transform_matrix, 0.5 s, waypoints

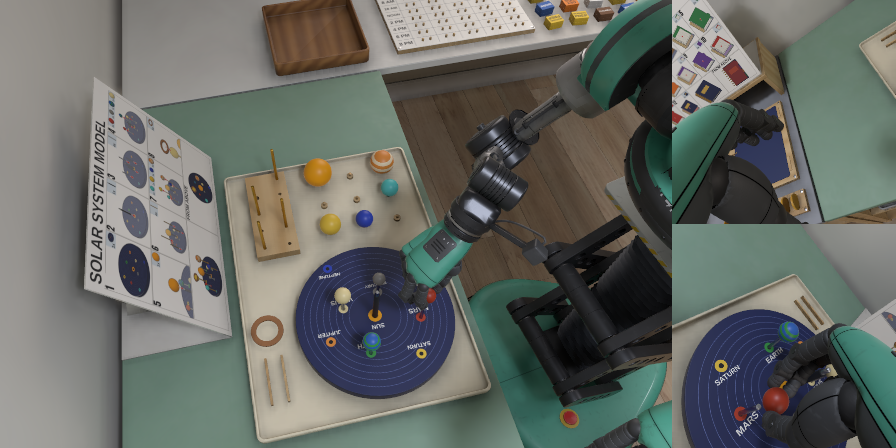R 464 -53 121, -1 0 -100, 97 25 -1, 19, tips 15 28 125, 24 62 126, 6 62 125, -10 42 59, -22 41 54. L 404 252 320, 0 -1 -100, -100 -1 0, 96, tips 15 12 123, 21 -106 124, 4 -106 125, -12 -107 122, -28 -104 102. Base. Camera 717 257 911, -17 -52 -84, -94 34 -2
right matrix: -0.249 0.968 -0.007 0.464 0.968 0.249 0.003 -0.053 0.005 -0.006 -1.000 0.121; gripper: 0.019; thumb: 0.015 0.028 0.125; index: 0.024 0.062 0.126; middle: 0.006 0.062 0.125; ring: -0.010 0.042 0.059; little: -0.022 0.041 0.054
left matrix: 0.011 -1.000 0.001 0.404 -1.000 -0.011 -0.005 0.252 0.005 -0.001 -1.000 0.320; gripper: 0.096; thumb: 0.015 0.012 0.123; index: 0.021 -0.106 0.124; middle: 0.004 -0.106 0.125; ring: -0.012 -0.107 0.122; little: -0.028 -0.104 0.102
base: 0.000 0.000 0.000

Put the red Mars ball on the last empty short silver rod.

right matrix: -0.249 0.968 -0.007 0.467 0.969 0.249 0.003 -0.054 0.005 -0.006 -1.000 0.097; gripper: 0.004; thumb: 0.016 0.034 0.123; index: 0.023 0.057 0.125; middle: 0.007 0.061 0.124; little: -0.021 0.041 0.054
